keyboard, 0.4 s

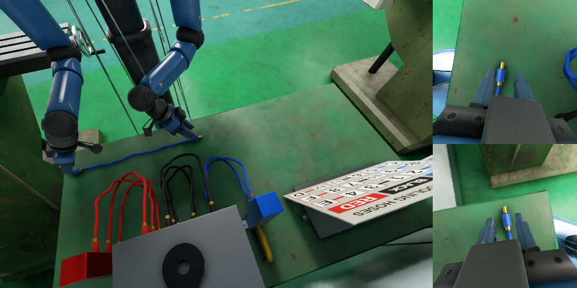R -544 607 272, -47 87 -14, -29 0 96, 36. L -119 606 404, 51 86 4, 29 -12 -95, 36. Base. Camera 667, -3 87 50, 100 4 0

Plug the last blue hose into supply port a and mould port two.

R> f6 L> a1 f5 i1
